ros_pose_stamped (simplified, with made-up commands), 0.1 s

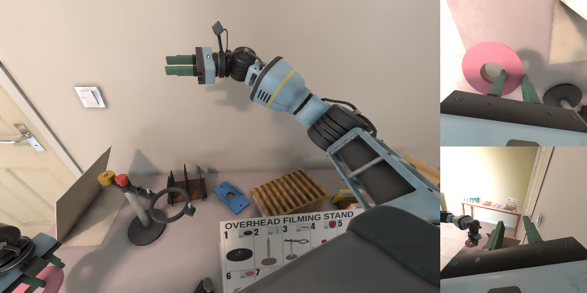R 606 -71 603, 21 98 1, 89 -20 40, 40. L 421 374 111, 0 1 -100, 79 -62 0, 33. Base. Head -21 35. Camera 119 -32 654, 76 -30 -58, -36 -93 0
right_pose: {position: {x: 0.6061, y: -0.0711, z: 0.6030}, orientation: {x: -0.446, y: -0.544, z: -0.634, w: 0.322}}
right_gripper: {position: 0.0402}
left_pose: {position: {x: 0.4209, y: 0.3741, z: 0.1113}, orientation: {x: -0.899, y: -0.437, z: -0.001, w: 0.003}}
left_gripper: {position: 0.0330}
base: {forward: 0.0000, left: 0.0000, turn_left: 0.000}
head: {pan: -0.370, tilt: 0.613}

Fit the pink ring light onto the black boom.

right_pose: {position: {x: 0.6066, y: -0.0715, z: 0.6029}, orientation: {x: -0.446, y: -0.544, z: -0.633, w: 0.323}}
left_pose: {position: {x: 0.3995, y: 0.3410, z: 0.1491}, orientation: {x: -0.921, y: -0.389, z: 0.000, w: 0.001}}
left_gripper: {position: 0.0000}
